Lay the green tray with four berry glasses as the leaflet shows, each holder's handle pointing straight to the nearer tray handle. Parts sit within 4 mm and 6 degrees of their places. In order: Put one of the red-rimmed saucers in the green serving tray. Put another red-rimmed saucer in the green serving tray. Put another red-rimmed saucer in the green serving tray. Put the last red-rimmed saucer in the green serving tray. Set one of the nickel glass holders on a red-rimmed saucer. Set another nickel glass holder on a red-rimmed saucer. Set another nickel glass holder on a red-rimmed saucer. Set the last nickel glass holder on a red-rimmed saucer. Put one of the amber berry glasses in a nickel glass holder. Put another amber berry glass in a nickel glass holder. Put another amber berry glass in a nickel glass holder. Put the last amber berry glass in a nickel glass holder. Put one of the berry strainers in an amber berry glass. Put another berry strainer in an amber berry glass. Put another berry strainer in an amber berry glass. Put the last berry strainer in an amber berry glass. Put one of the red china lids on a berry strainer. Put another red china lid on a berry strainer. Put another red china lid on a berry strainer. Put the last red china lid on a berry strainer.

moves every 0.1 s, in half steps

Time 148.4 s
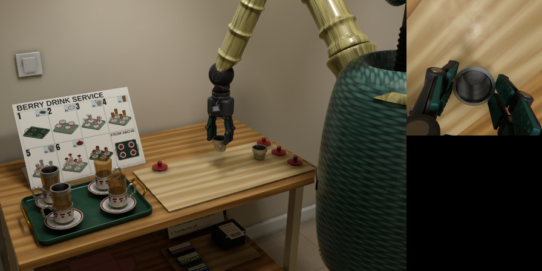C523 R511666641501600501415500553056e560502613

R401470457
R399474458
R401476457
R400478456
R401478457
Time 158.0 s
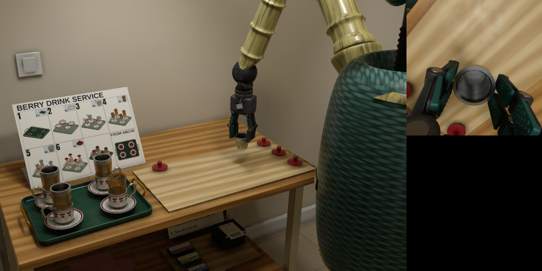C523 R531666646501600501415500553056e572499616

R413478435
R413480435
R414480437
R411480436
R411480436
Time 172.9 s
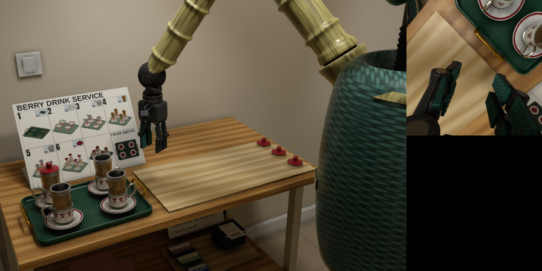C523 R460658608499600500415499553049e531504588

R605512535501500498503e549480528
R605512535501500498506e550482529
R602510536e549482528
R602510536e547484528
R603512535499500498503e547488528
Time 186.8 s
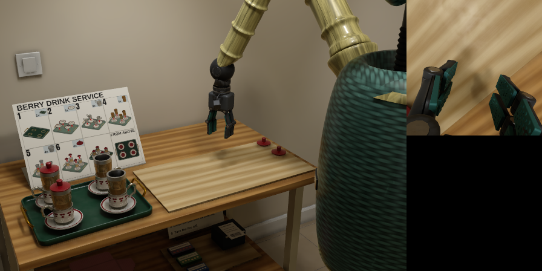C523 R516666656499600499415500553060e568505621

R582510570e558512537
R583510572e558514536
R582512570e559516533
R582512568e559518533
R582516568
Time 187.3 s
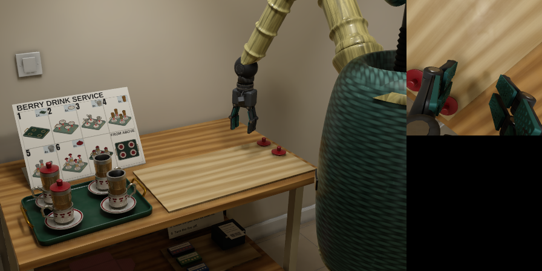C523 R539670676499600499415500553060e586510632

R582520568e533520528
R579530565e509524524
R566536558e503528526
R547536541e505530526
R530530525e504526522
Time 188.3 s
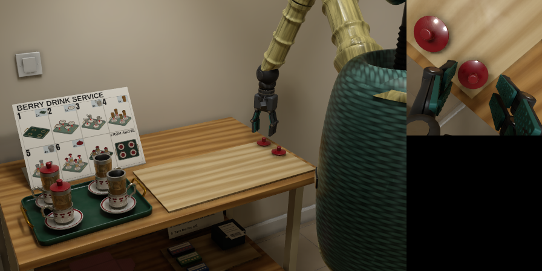C523 R560681694500600500415500553060e592518641

R499500496502500499488
R502514501
R505532505500500500476
R504540505
R502538506
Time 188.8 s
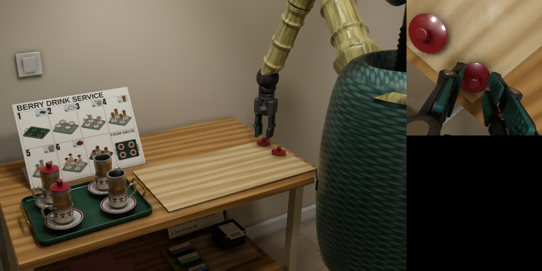C523 R560686694500600500415500553036e591523645

R503528503
R500514500
hold
hold
hold
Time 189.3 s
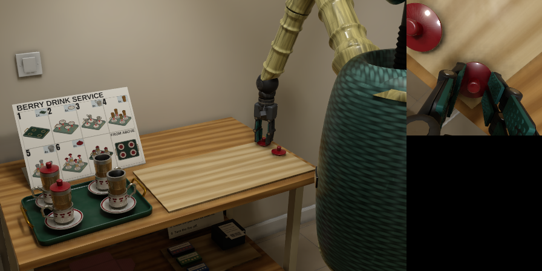C523 R561691696500600500415500553036e590525646

R500494492502500499472
hold
R498498494500500500500
hold
hold
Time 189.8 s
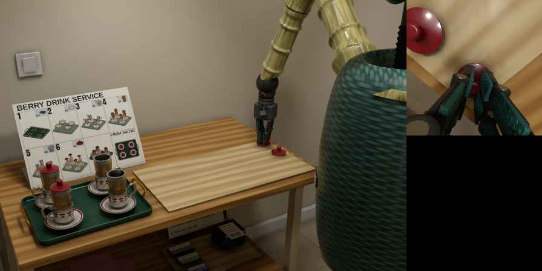C523 R560690695500600500415500553013e589524645

hold
hold
R503502503500500500504
hold
R501504504
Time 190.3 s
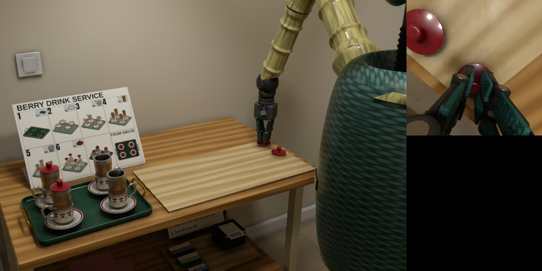C523 R560690694500600501415500553013e590526646

hold
hold
hold
R497488497
R492474494
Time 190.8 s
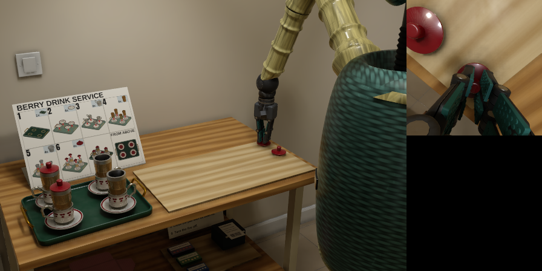C523 R560689695500600500415500553013e590525646

R479456485
R461444474
R440444459
R427450448
R417458442
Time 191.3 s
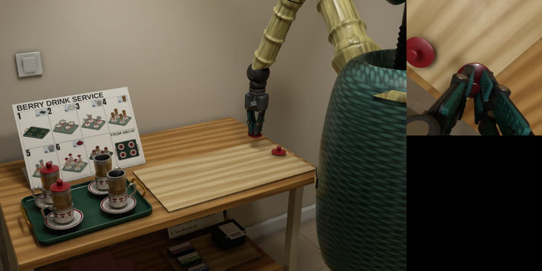C523 R550678688500600501415500553013e583514636

R415466443
R415474443
R413478444
R414482447
R415486449
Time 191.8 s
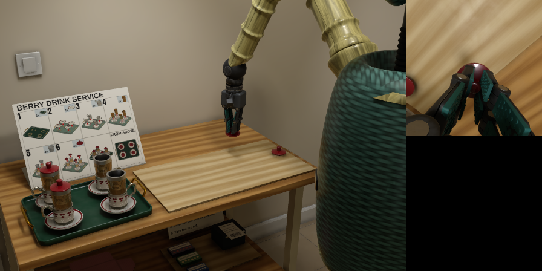C523 R525670671501600501415500553013e567509626

R414482447
R413478444
R413476442
R413478444
R416482445
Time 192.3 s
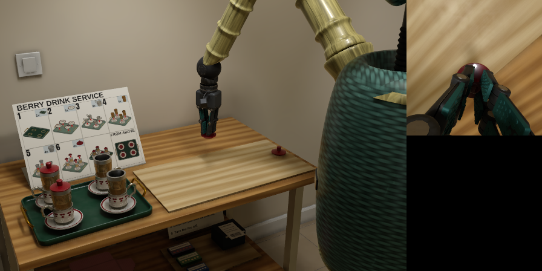C523 R501665656501600501415500553013e553506614

R416482445e450496456
R413480444e452498455
R413478444e455500459
R416480445e457500458
R416480445e457502458
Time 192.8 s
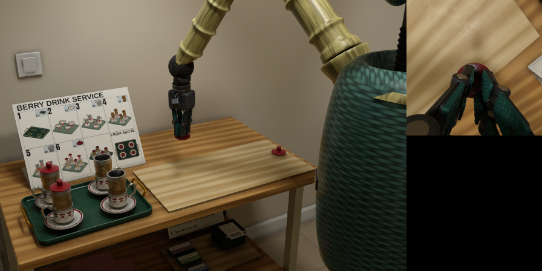C523 R477660640501600501415500553013e539506602

R413480444e457504458
R413480444e457506458
R413480444e459508460
R413480444e459510458
R416482445e461512459
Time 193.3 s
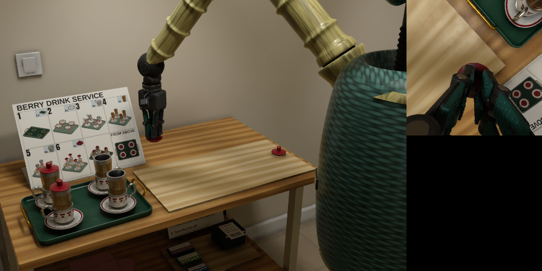C523 R456655626501600501415500553013e527508589

R413482444e461514459
R416482445e459518460
R416484445e460520461
R416492445e459526464
R419498450e457530466
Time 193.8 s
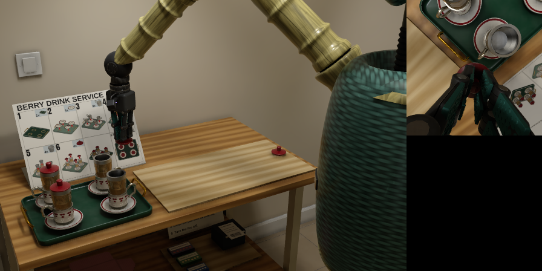C523 R432651611501600501415500553013e515514578

R436504458e463528473
R456508471499500502500e474520482
R479504485e488512493
R495502495e498504499
Re501500502
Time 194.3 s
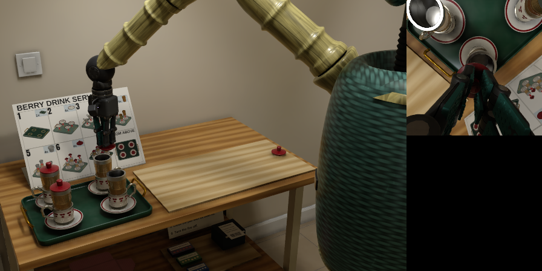C523 R420652603500600500415500553013e509519573

hold
R499500498
R490508493
R482516488
R482520488
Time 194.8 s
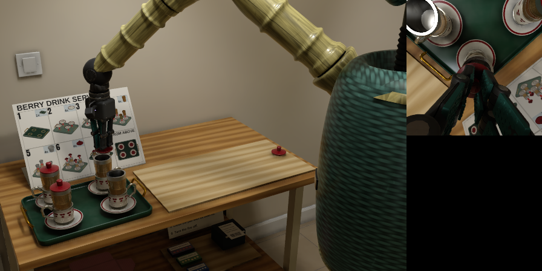C523 R417655601500600500415500553013e507521573

R487522491
R495522495
R498522499
R500518500
R500514500
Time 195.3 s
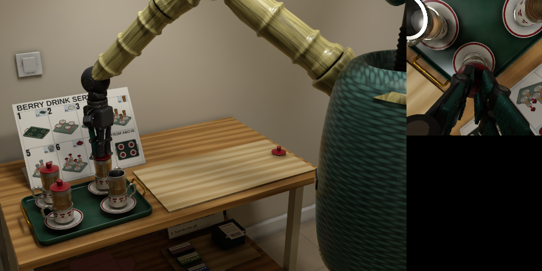C523 R416661600500600500415500553013e504525573

R500508500
hold
hold
R500500500500500500520
hold
hold
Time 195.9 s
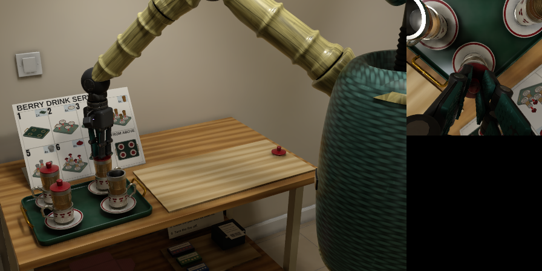C523 R415661600500600500415500553027e503525573

hold
hold
hold
R501492498
R501480498
R502464499
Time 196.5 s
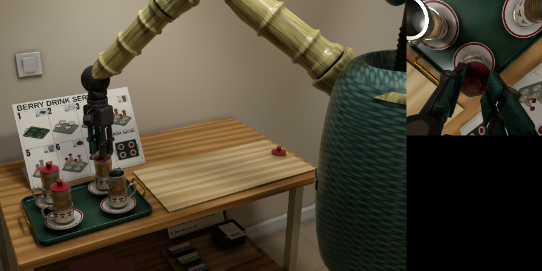C523 R416658600500600500415500553033e504524573

R505450503
R521452509
R545470518
R569490530
R586504540
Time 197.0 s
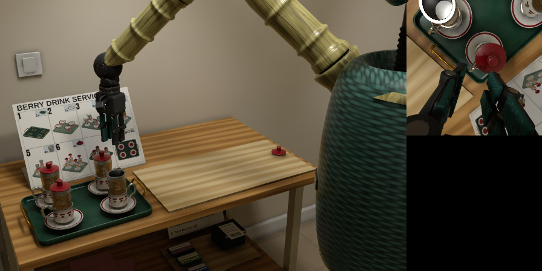C523 R427651606500600500415500553033e513515575

R593512542500500500503
R595514542
R595514542499500498505e541474526
R595514542e541476526
R595514542501500498503e544478531
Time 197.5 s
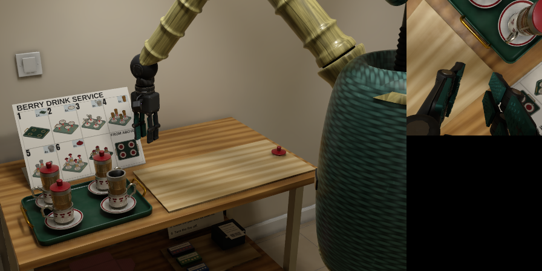C523 R453655618500600500415500553041e525507585

R596514544e545480535
R596514544500500500504e547482534
R595514542e547484534
R595514542501500498503e545486535
R593512542e545488535
